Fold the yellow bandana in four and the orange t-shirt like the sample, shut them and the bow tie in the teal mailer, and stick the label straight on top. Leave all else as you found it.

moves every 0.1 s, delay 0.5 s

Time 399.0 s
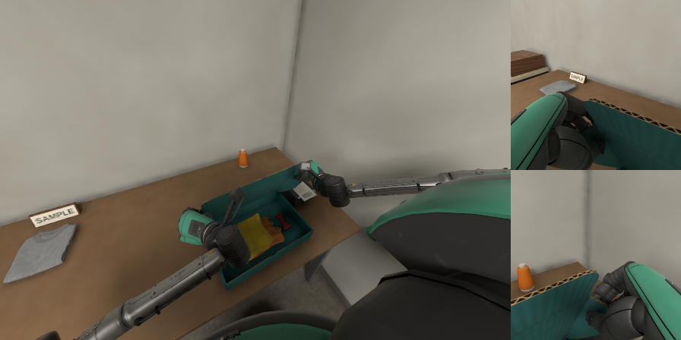C541 R538610369454577545544476587003t514542623i519564624m505556624r487558621l472553609e612536291 L458611326487577562596525490003t516457623i527436626m504441626r487438620l473450609e419591246 E474541

Lm500504499
R498501498 L503501501
Lm501504499
L502500501t502485493
Ri500507501 Lm501504499l500498501
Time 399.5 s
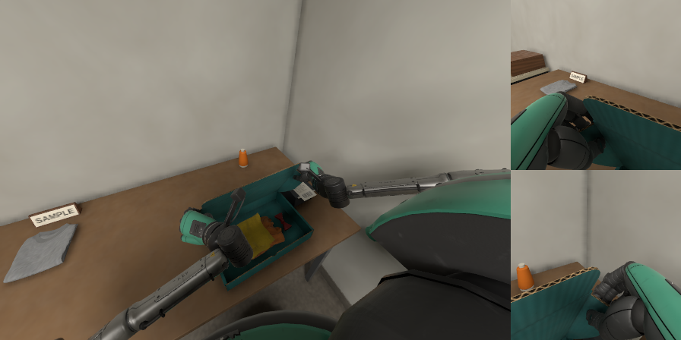C541 R538611369455577545544476586002t515543623i519564624m505556624r487557621l472553609e612536291 L459611326487577562596525490002t516455622i527436626m504440626r487438620l473451609e422593244 E474541

hold
hold
hold
hold
Lt498515502m500501500r500501500l501500500
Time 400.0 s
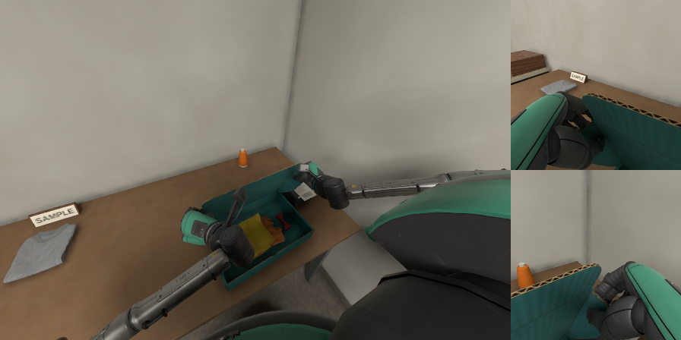C541 R538611368455577545544476586001t515545622i519565624m505556624r487555620l472553609e612536291 L459611326487577562596525490002t516453622i529433626m505439627r487438620l472451609e423593244 E474541

Lt499514502m500501500
Lt500515502m500501500
Lt499516501m500500499
Lt498514501m500500499r500502499
Lt498509501
Lm500501500
Lt499500500
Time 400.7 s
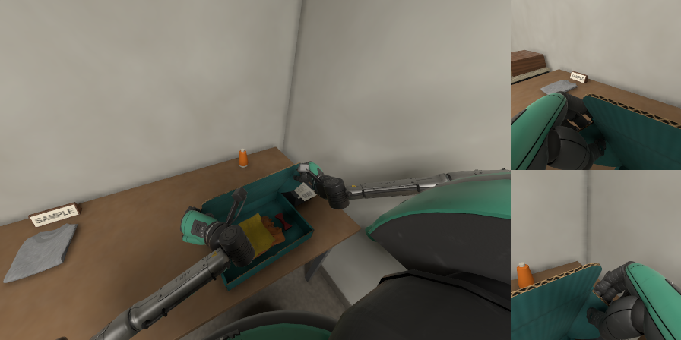C541 R538611368455577545544476586004t515545622i519571625m505556624r487555620l472553609e612536291 L459611326487577562596525490010t515461623i529433626m506438627r487437621l472451609e423593244 E474541

hold
Lm500501500
hold
hold
Rt499488501m500499500r500499500
Rt500489500r500499500
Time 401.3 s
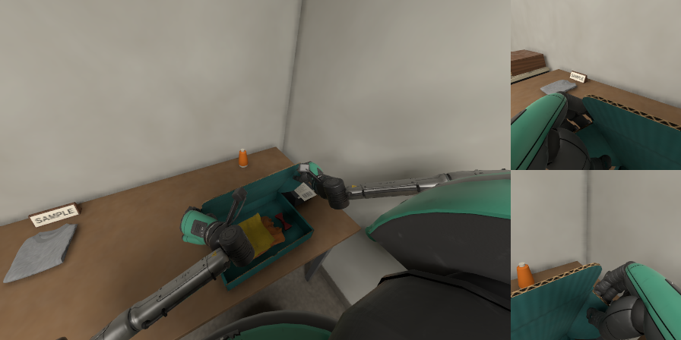C541 R538611368455577545544476586004t515545622i519571625m505556624r487555620l472553609e612536291 L459611326487577562596524490027t513477624i529433626m506437627r486435621l473451609e423593244 E474541

Rt501490500r501500500
Rt499487500m500499500r500499499
Rt498489501r500499499 Lr501504499
Rt498493501
Rm500499499 Lm500502500r501503500
hold
Lm500501500
Lr500504499
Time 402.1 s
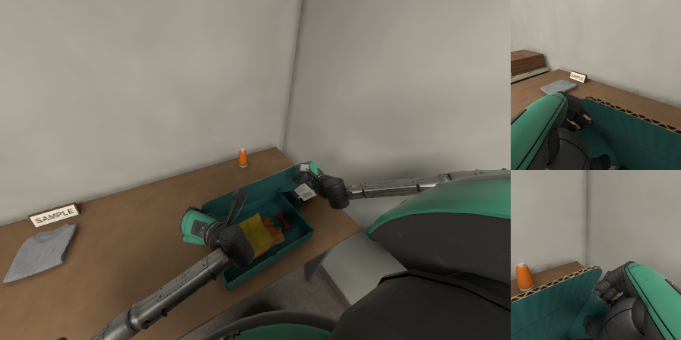C541 R538611368455577545545476586019t515531622i519572625m505557625r487556621l472553609e611536291 L459611326487577562596524490027t513477624i529433626m506437627r486435621l473451609e422593244 E474541

hold
hold
L502501500
R498500498 L503501500
R497501498 L504501500
R496501497 L504501501
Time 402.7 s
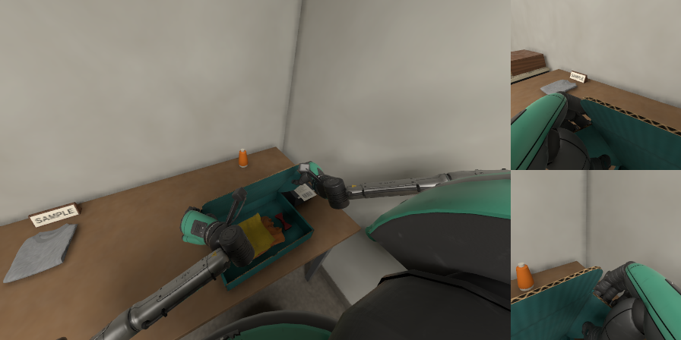C541 R538611368455577545545476586024t514526623i519572625m505558625r487557621l472553609e611536291 L459611326487577562596524490027t513477624i529433626m506437628r486434621l473451609e423593244 E474541

R496501497 L505501501
R495501496 L505501501m500502499
L505501501
R495500497 L505501501
Rm500496499
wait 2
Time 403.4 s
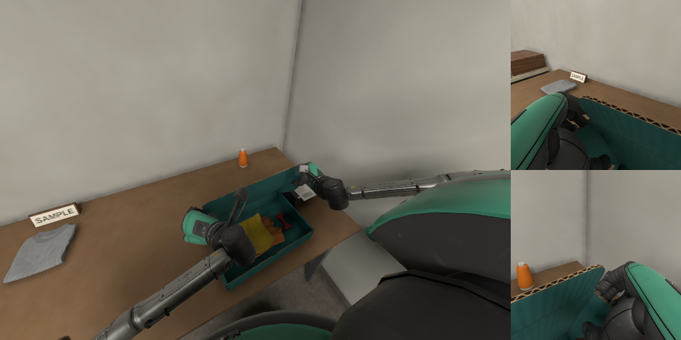C541 R537611368455577545545476586024t514526623i519572625m505559625r487557621l472553609e611536291 L460611326486577562596525490028t513477624i529433626m506436628r486433622l473451609e423593245 E474541

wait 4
L504501502
Rr501498500
R497501498 L505501502
L506501502
R497501498m500495498 L507501502
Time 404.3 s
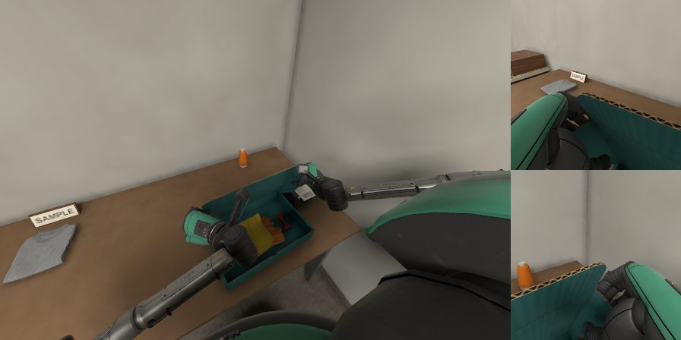C541 R537611367455577545545476586025t514526623i519572625m505560626r487557621l472553609e611537291 L461611326486577562596525490029t513477624i529433626m506434628r486432622l473451609e424593245 E474541

Rr500498499 L507501502m500506498
R496501498 L507501502
R496501497r500499499 L507501503l500499500
Rm501493498r500499500 L507501503
L507501503l499499500
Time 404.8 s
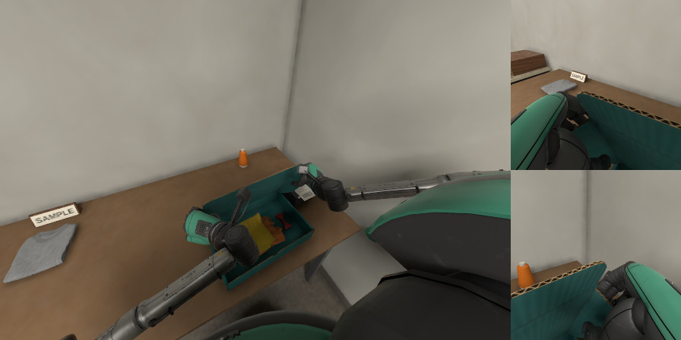C541 R537611367455577545545476586025t514526623i519572625m505561626r487557621l472553609e611537291 L462611326486577562596525491029t513477624i529433626m506433628r486432622l473451609e425593245 E474541

R496501498m501493498r500498499 L507502502
L507502502
R496501497i500498499 L507501502
hold
Ll501500500
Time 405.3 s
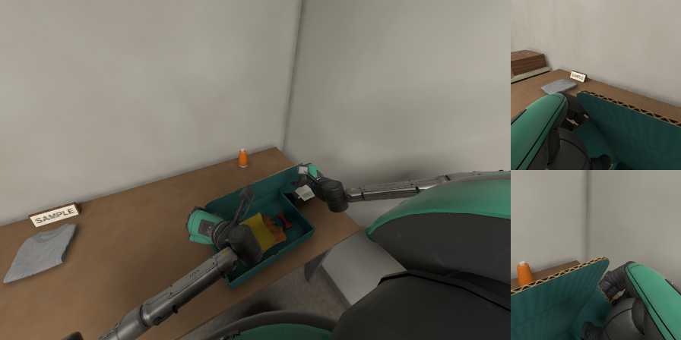C541 R537611366455577545545476586026t514526623i519572625m505563627r487557621l472553609e611537291 L463611327486577562596525491029t513477624i529433626m506432628r486432622l473451609e426594246 E474541

Ri500496499 L505501502
Ri500494499
Ri500493498
Ri500492498 Lm500509498
hold
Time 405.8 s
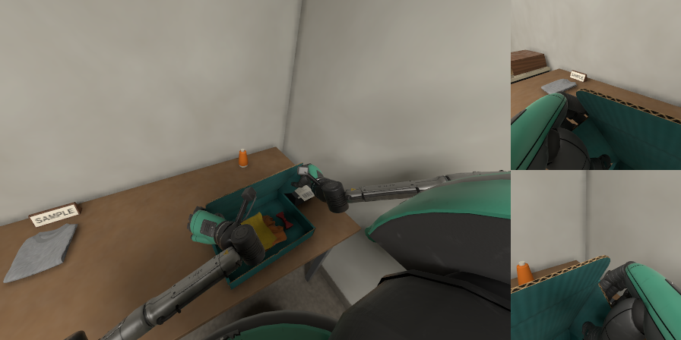C541 R537611366455577545545476586027t513526623i519573625m505564627r487555620l472553609e611537291 L464611327486577562596525491030t513477624i529433626m505431628r486432622l472451609e427594246 E474541

Ri500492499
hold
Ri500493500 Lr502507498
hold
Ri501494500 Lr502507500
Ri501494499 Lr500510498
Lm500509498
Ri501497499
Ri500499499
Ri500500499 Lr502509497
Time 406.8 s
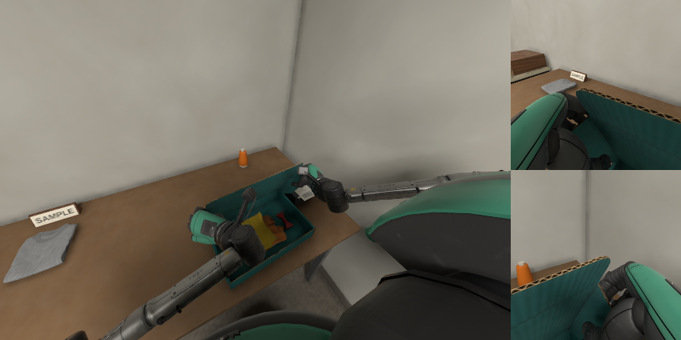C541 R537611366456577546545476586026t513526623i519571625m505563627r487555620l472553609e611537291 L464611327486577562596525491030t513477624i529433626m505431629r486432622l472451609e427594246 E474541

Ri499500499
Ri499498499
Ri499497499
Ri500495499 Ll500499501
Ri500494499
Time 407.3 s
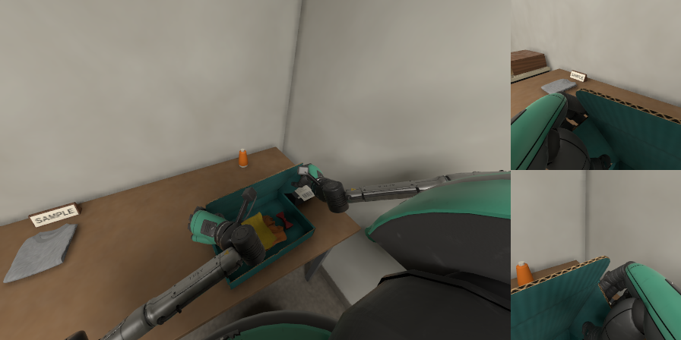C541 R537611366456577546545476586026t513526623i519572625m505563627r487555620l472553609e611537291 L464611327486577562596525491030t513477624i529433626m505431629r485433622l471451609e427594246 E474541

Ri501493500
Ri501493500 Ll501499500
Ri501493500 Lr501508498l499493502
Ri501493499 Ll497490503
Ri501492499 Ll498490503
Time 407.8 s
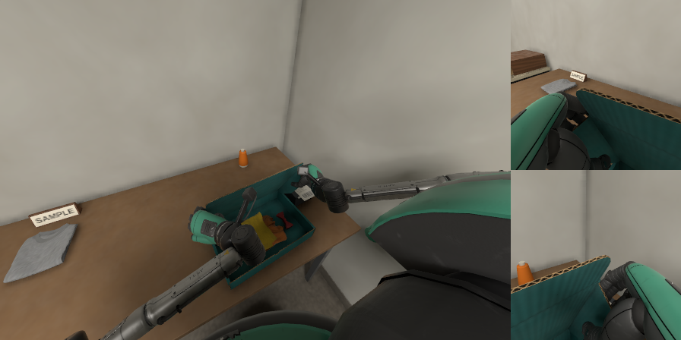C541 R537611366456577545545476586027t513526623i518573624m505564627r487555620l472553609e611537291 L464611327486577562596525491030t513477624i529433626m505431629r486433622l471452609e428594246 E474541

Ri501493498 Lr501509497l498489502
Ri500495498 Ll499489502
Ri500496499 Ll499489501
Ri499496498 Lr502513497l500489501
Ri499497499 Lr502511497l501489501
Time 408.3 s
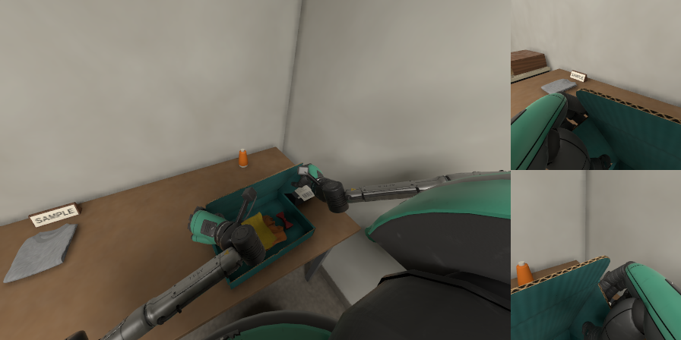C541 R537611366455577546545476586026t513526623i519571625m505563627r487555620l472553609e611537291 L464611327486577562596525491030t513477624i529433626m505431629r486432622l470447611e427594246 E474541

Lm501509497l501489501
Ll502488500
Ri501496500 Lm500509497l502488500
Lr501514497l503490500
Ri502496501 Lr501511498l502490500
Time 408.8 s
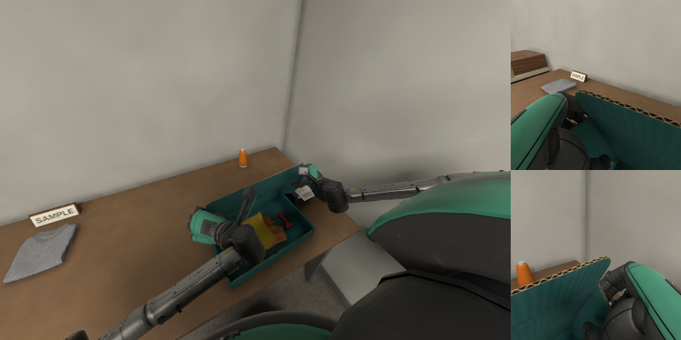C541 R537612366456577545545476586026t513526623i519571624m505563627r487555620l472553609e611537291 L464611327486577562596525491031t513477624i529433626m505430629r486428623l468441612e428594246 E474541

Ri502495500 Lm500509498l500489500
Ll498487499
Ri501494499 Lr501513498l496487499
Ri500495499 Ll495489499
Ri499497499 Ll494490499
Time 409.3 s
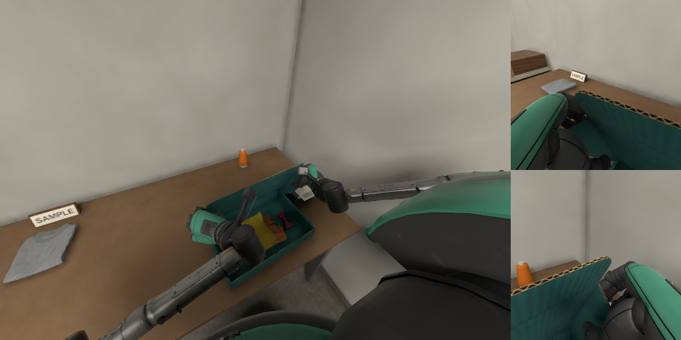C541 R537612366456577545545476586026t513526623i519572625m505563627r487555620l472553609e611537291 L464611327486577562596525491032t513477624i529433626m506429629r486425623l468435613e428594246 E474541

Ri498498499 Lm500509498l495490499
Ri498499499 Lr501515497l497488499
Ri498499499 Ll500486498
Ri500498499 Ll501485498
Ri501497499 Lm500510497r502513499l502485498
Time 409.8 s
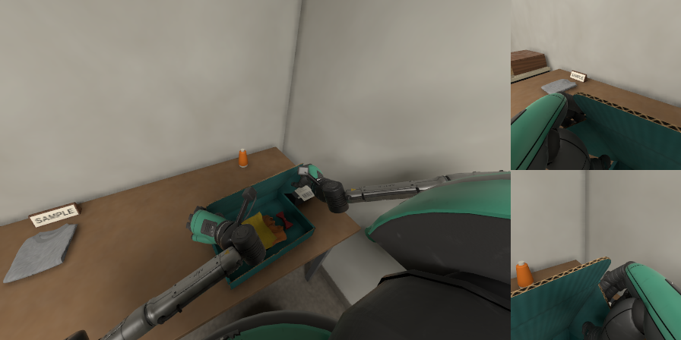C541 R537612366455577545546476586026t513526623i520572625m505563627r487555620l472553609e611537291 L464611327486577562596525491032t513477624i529433626m505428629r486423623l466431613e427594246 E474541

Ri502496499 Lm500510498l503485497
Ri503495499 Lm500509498l503484497
Lr501516498l501487497
Ri502494500 Ll498489497
Lm500508498l495492498
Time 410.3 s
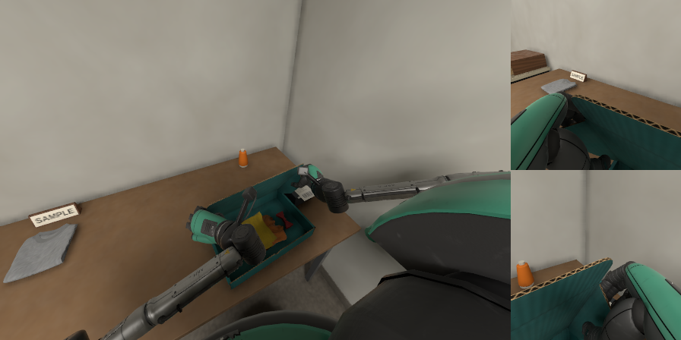C541 R537612366455577545545476586026t513526623i518572624m505563627r487555620l472553609e611537291 L464611327486577562596525491032t513477624i529433626m505429629r485421623l464426613e428594246 E474541

Ri500494501 Ll493494498
Ri499495500 Ll494497499
Ri497496500 Lm500505499r502515498l499501500
Ri497498499 Ll506504502
Ri497501499 Ll510502501
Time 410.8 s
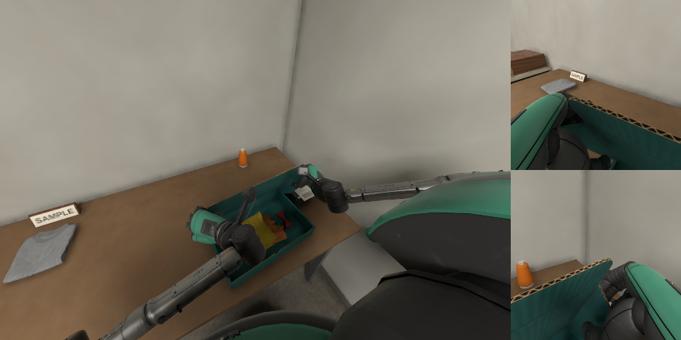C541 R537612366455577545545476586026t513526623i520571624m505563627r487555620l472553609e611537291 L464611327486577562596525491031t513477624i529433626m506429629r486419624l463420612e428594246 E474541

Ri498505499 Lr501512498l510502501
Ri500505499 Ll510503501
Ri502504499 Ll511503501
Ri502500500 Ll512503501
Ri501498501 Lr501512498
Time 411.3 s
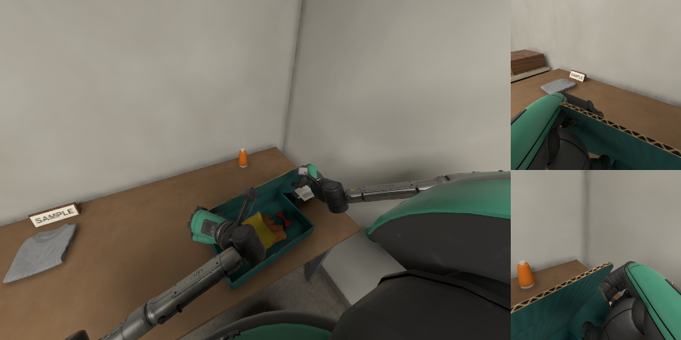C541 R537612366455577545545476586025t513526623i518570625m505562627r487555620l472553609e611537291 L465611327486577562596525491030t513477624i529433626m506433629r487424624l458421611e428594246 E474541

Ll511497500
Ri500496500 Ll510500500
Ri500495499 Lr500512498l510501500
Ri500493499 Lm499502499
Ri500493499 Ll510503501
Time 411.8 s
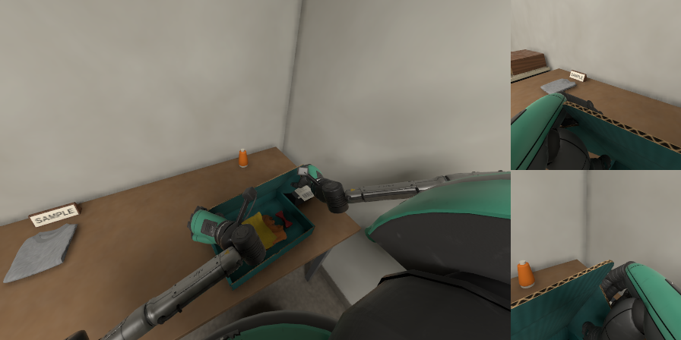C541 R537612366455577545545476586027t513526623i519574624m505564627r487555620l472553609e611537291 L465611327486577562596525491029t513477624i529433626m506433629r488425624l460421611e428594246 E474541

Ri500492499
Ri500492498 Ll510504501
Ri500493498 Lm500501500r500511499l510504501
Ri500494498 Ll510505501
Ri501495499
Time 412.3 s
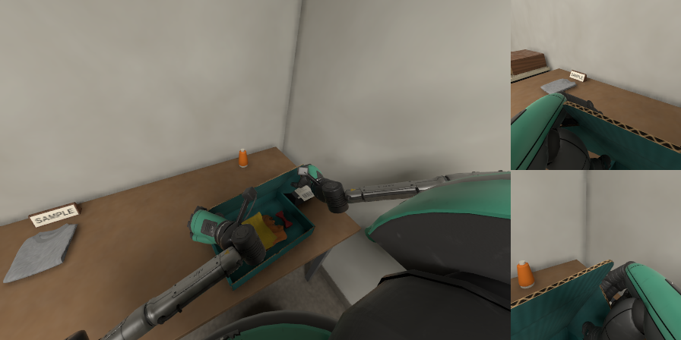C541 R537612366455577545545476586026t513526623i519572625m505563627r487555620l472553609e611537291 L465611327486577562596525491029t513477624i529433626m506434629r489425624l461419611e428594246 E474541

Ri501496499 Lr500510498l510505501
Ri501497500
Ri501498500 Lr499509499l511505501
Ri500498500 Lr499509499l511506501
L502501501
Ri499497500 L501502499m500502499
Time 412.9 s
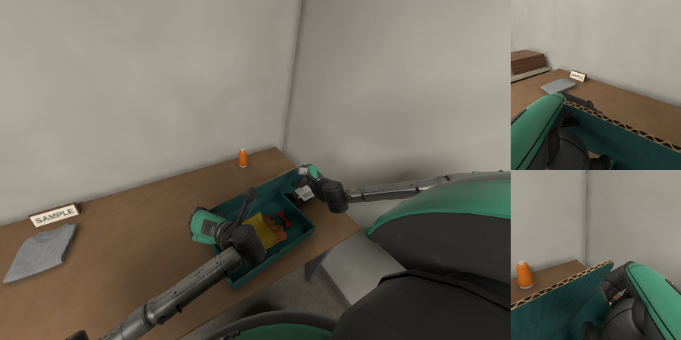C541 R537612366455577545545476586025t513526623i519570624m505562627r487555620l472553609e611537291 L465611327486577562596525491029t513477624i529433626m506433629r490425625l461420611e428594246 E474541

Ri499496499 L500502498r499508499
Ri499496499 L499503497
L498503496
Ri500497499 L497503495
Ri500499499 L496503495
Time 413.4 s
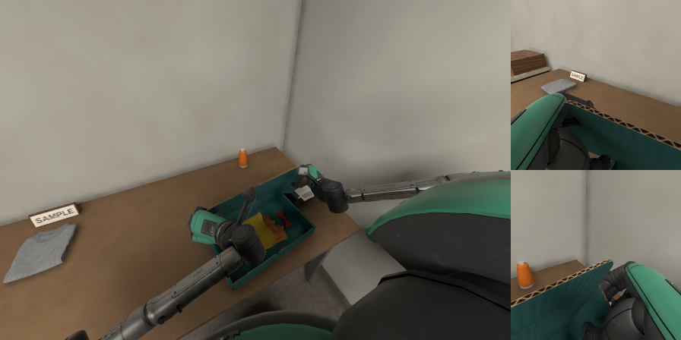C541 R537612366455577545545476586026t513526623i519572625m505563627r487555620l472553609e611537291 L464611327486577562596525491030t513477624i529433626m506433629r490425625l462421611e427594246 E474541

Ri500501500 L496503495l510503500
Ri500503501 L496503495m500505499r499505500l510502500
L496502495r499506499l509501500
L496502496m500504499l508500500
L497502497l507499500
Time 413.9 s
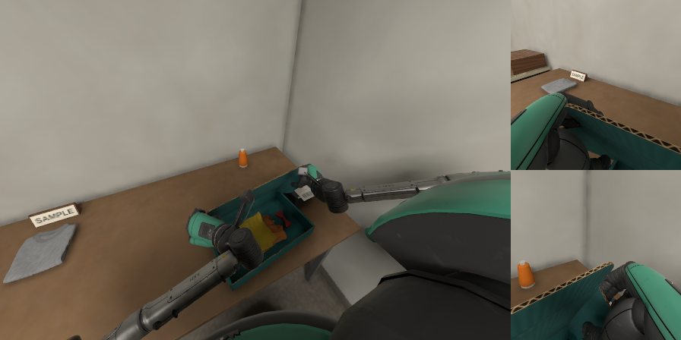C541 R536612366455577545545476586024t513526623i518569624m505561626r487555620l472553609e611537291 L463612325486577562596525491029t513477624i529433626m506434628r490427625l463424612e426594244 E474541

Ll506498500
Lr499505500l506498500
Ll507499500
Lm500502499r499505500
Lm500503499r499504499l507500500
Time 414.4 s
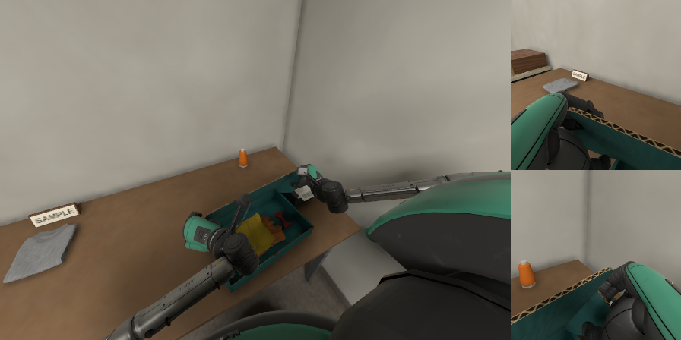C541 R536612366455577545545476586024t513526623i519571625m505560626r487555620l472553609e611537291 L461612323487577562596525491028t513477624i529433626m506437628r490428625l466426612e424595242 E474541

hold
Li497494500m500493500r500497500l506497500
Li497486501m501490501r501483501
Li497486501m501489501r502483501
Li496486500m502489500r502483499
Li495488499m502489500r501490498l503500500
Lm501488500r499498499l502500500
Lm500487500r499503500l502499500
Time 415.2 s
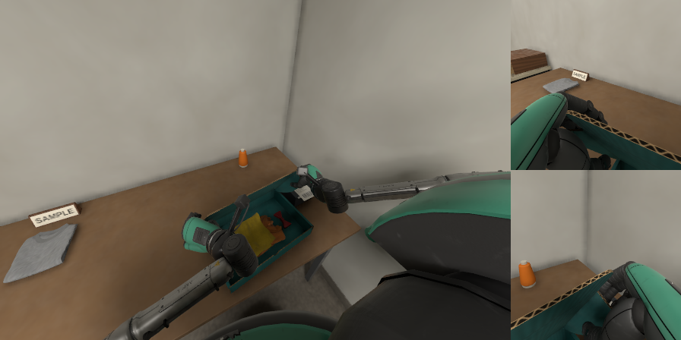C541 R536612366455577545545476586024t513526623i519571625m505559625r487555620l472553609e611537291 L461612322487577562597524491028t513477624i528432626m506437627r490427625l467425612e423595242 E474541

Li499499499m500492499r499504501
Lm500496499l502499500
Ll502499500
Lm500501500r500501500l502499500
hold
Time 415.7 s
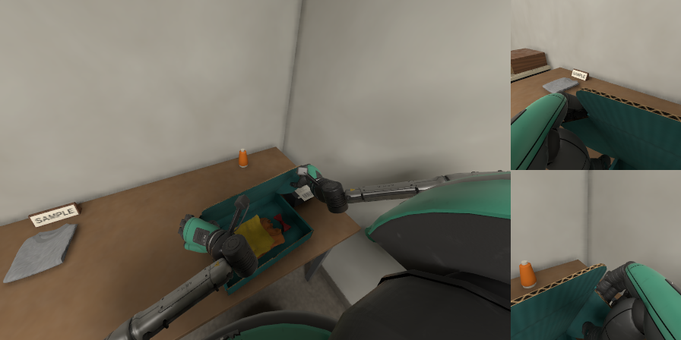C541 R536611366455577545545476586024t513526623i519571625m505559625r487555620l472553609e611537291 L461613322487577562597524490048t513477624i522410626m509418628r492406625l472422612e423595242 E474541

Lr500501500l502499500
L500500499r500501500l503499500
L498500496r499502500
L497499493
L495499491r500501500e497504490
L496499491m499500500r500499499l501499500e499505488
L497500494e500504491
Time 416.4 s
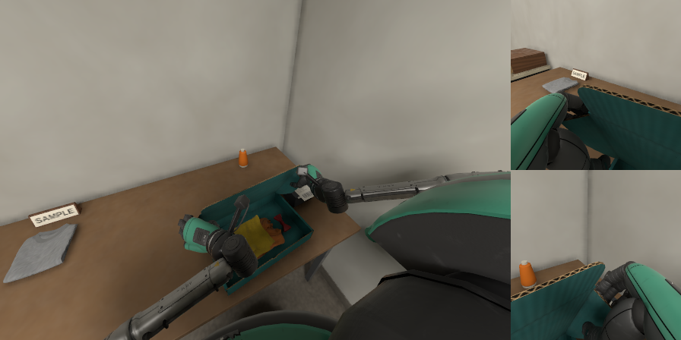C541 R536612366455577545545476586024t513526623i519571625m505559625r487555620l472553609e611537291 L461613322487577562597524490052t513477624i521410625m508411628r491410625l473420611e423595242 E474541

hold
Lr500499500
L500500500
hold
Lm499499499r499499499
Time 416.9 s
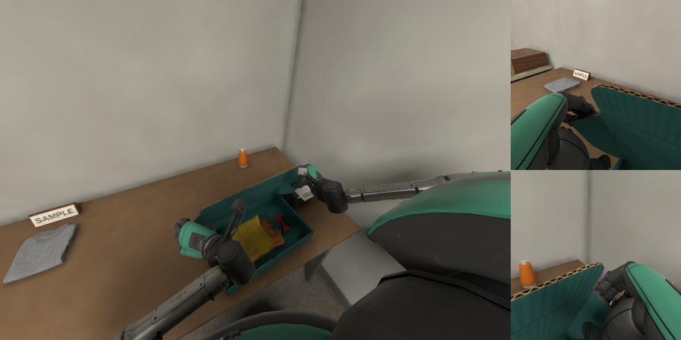C541 R536612365455577545545476586023t513526623i519571625m505558625r487555620l472553609e611537291 L459613319487577562597524490052t513477624i521410625m508411628r490411625l475419611e422596238 E474541

Lm498499499r498499498
Lt500503501i500498501m498498499r498500498
Lt501513502i501494501m499495500r499515497l500503501
Lt502523501i502488500m500490499r500537484l502528495
Lt503525499i502488498m501487499r501549458l504543476
Lt502523497m501489498r501536449l503537455
Li501497499m501493499r501516460l502515456
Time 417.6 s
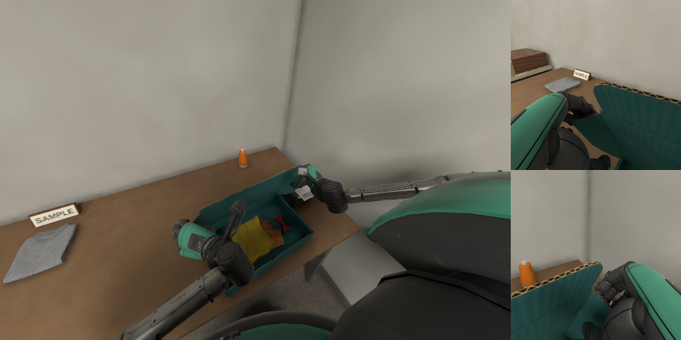C541 R536612366455577545545476586023t513526623i519571625m505558625r487555620l472553609e611537291 L459613319487577562597524490053t513477624i521409625m506410627r489410624l476419611e422596237 E474541

Lt500508498r501501481l500500472
Lt500503499r501500495l500496488
Lt500502499r501500498l500498494
L499500500500500500500t500496501i500504501m500504500r500500499
L498500499501501501500i500510501m500509500l500501499
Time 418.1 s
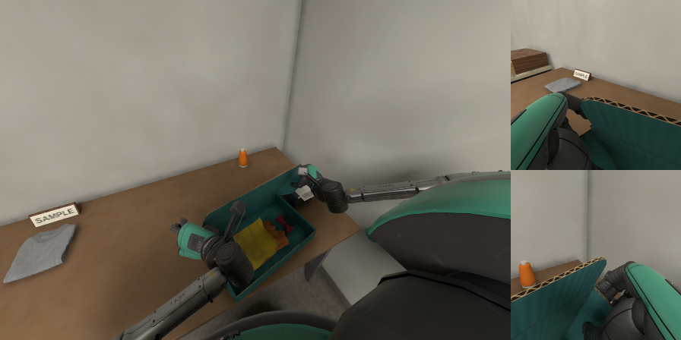C541 R536612366455577545545476586024t513526623i519572625m505558625r487555620l472553609e611537291 L459613319487577562597524490092t515504625i523398625m506397626r489458585l479461589e422596237 E474541

L496499498503502501500i500512500m500512500l501501501e496503490
L494499497504503501500i500508499m500512500l501501501e494504485
L492499496505504501500i500508499m500512500e492503482
L492498496505505502500i500511500m500512500e490501483
L492499495505505502500i500513500m500512500e490500483
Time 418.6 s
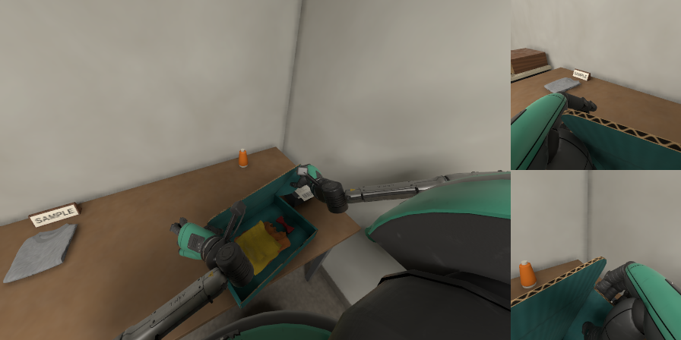C541 R536612366455577545545476586023t513526623i519572625m505558625r487556620l472553609e611537291 L459613319488577563596524490096t515512623i524396625m506394625r490460567l478459559e422596237 E474541

L493499496505504501500t500492501i500502500m500501500e492501485
L495499497504503501500t500484502i500502500m500502499r500500498l500500499e495501487
L497499499t500483501i500502500m500502499r500500497l500500498
Lt500492500i500502500m500502500r500500497l500500497
Lt500495500i500503500m500503500r500499498l500500498
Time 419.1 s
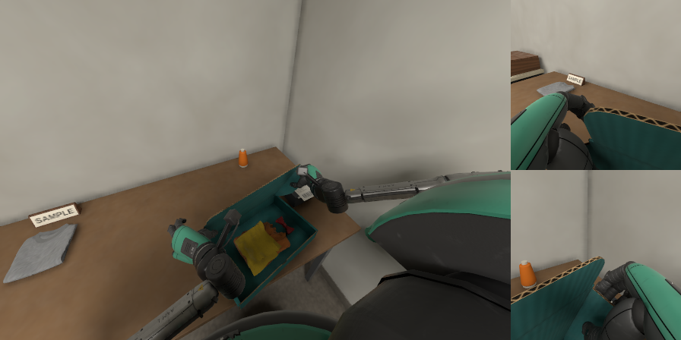C541 R536612366455577545545476586023t513526623i519572625m505557625r487556620l472553609e611537291 L456612317490572568595527485080t515508624i523413625m506413625r490460566l479460559e418597230 E474541

Lt500495500i500505500m500505500r500499498
Lt500493500i500506500m500506500
Lt500492499i500505499m500506499
Lt501490498i500506499m500506499r500500499l500500499
Lt501487498i500508499m500508499
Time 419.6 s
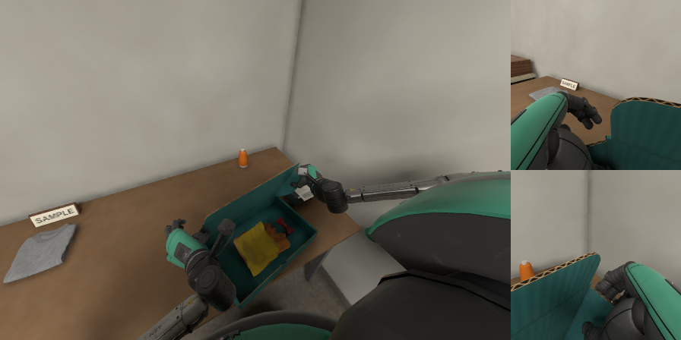C541 R536612366455577545545476586023t513526623i519572625m505557625r487556620l472553609e611537291 L454611317492569572594529482058t515492625i523420625m506419624r490460564l479460557e415598225 E474541

Lt501486498i499509499m500509499r500500499
Lt500501500i500496501m500496502r500501505l501501504
L501499498t500501500i500496501m500497502r500501505
L502498496499500500500t500494499i500499500m500499500r500501503l500500502
L504498493498500500500t501482497i500509499m500509498r500500498l500499498
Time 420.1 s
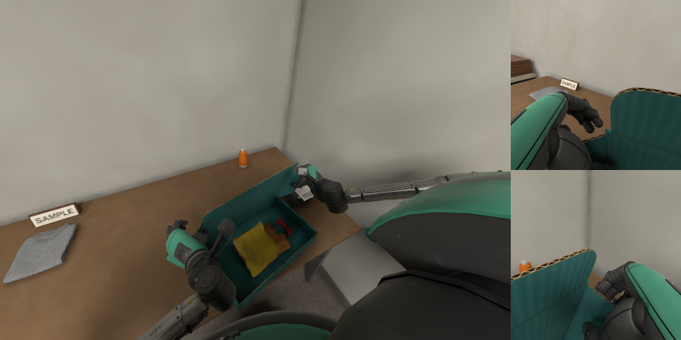C541 R536612366455577545545476586023t513526623i519572625m505557625r487556620l472553609e611537291 L454612317492569572594529482044t515486625i523427625m506427624r490459562l479460556e415598225 E474541

L505497491497500499500t502472493i499514497m500514496e506504494
L506495490497500499500t503474492i499512497m499511496r500500497l501499497e509506492
L505494489497499500500t501506502i501493502m500493502r500500502l500500502e509506492
L505495489497499500500t500515504i501489503r500502504l500500502e509505492
Rt499499500i501500500 L505496490497500500500t500519505r500502505e510505492
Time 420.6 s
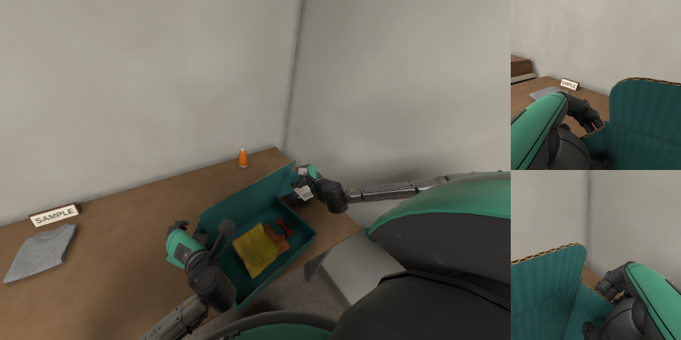C541 R536612366455577545545476586023t513526623i519572625m505557625r487556620l472553609e611537291 L454611316492569572594529482036t515480624i523429625m506429625r490459565l479461559e416598225 E474541

Rt499498501i502499501 L505496492498500500500t500511501l500500501e509505492
L504497493498500500500t500502500e509505493
Rt500498501 L503498495t500497499e507503495
L502499497t500495499l500501501
Rt500499500
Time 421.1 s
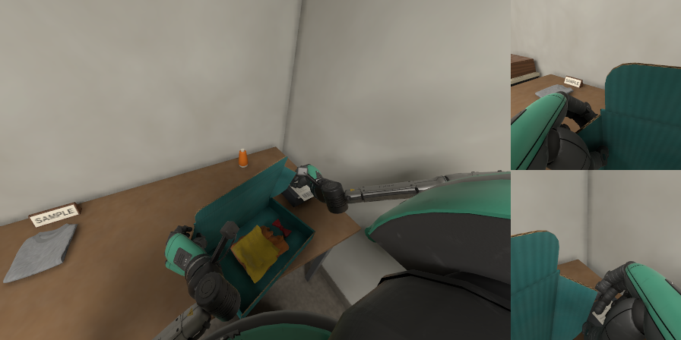C541 R536612365455577545545476586023t513526623i519572625m505556625r487555620l472553609e611537291 L457610311493573568594527481023t515472624i523434625m506433624r490459565l479460558e419600222 E474541

Lr500499499
hold
hold
Lr500500499
R502500500 L500500500
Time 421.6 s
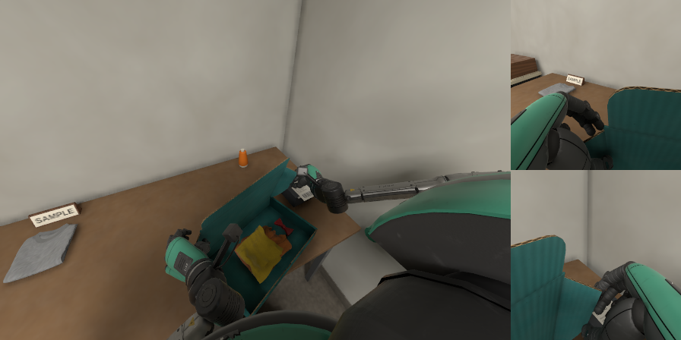C541 R536612365455577545545476586025t513524624i521571626m505556624r487555620l472553609e611537291 L459608307493575566594526479033t515478625i523431625m506430625r490460568l478461559e422602218 E474541

R507501500
R512502499
R514503498
R512502499
hold
hold
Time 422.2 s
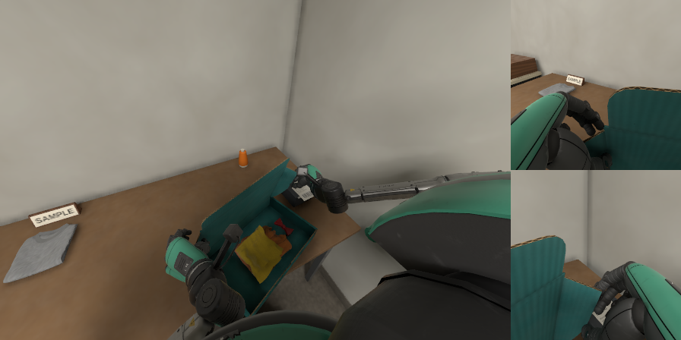C541 R536612366455577545545476586025t513523624i521571626m505556624r487555620l472553609e611537291 L459608307493575566594526479031t515477624i523431625m506430625r490459566l478461560e422602218 E474541

R500500500
hold
R501500499500499499500t502499500m499514501r501514501l500518500
R502501497499497497500t502497500i500502500m499517501l500519500
R503502494498495495500r501511501
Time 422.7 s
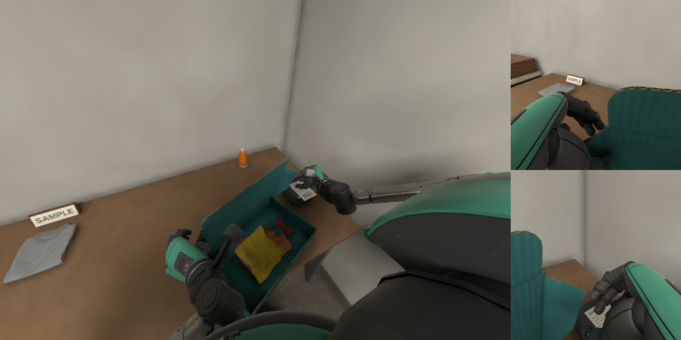C541 R541613365455577545545476586025t513523624i521571626m505556624r487555620l472553609e613534289 L459608307493575566594526479031t515477624i523431625m506430625r490459566l478461560e422602218 E474541

R503503493497493494500r500508501l501509499
R504503492497492492500l501505500
R505504491496491491500
R505506489496489490500r500502500
R506507488496489490500 Lr500501500
R506508487495488489500e503494492
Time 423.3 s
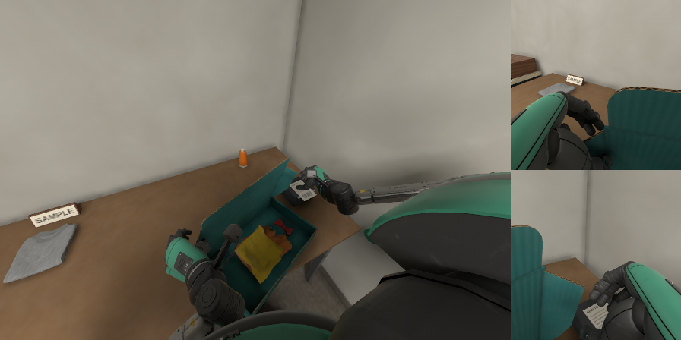C541 R542613364456579542541476588036t514521624i521572626m505571625r488568621l472570610e613533288 L459608307493575566594526479031t515477624i523431625m506430625r490459566l478461560e422602218 E474541

R506509487495488488500e503494493
R506510486495487488500e502495494
R507511485495487487500
R507512484495486488500
R506513484495485489500
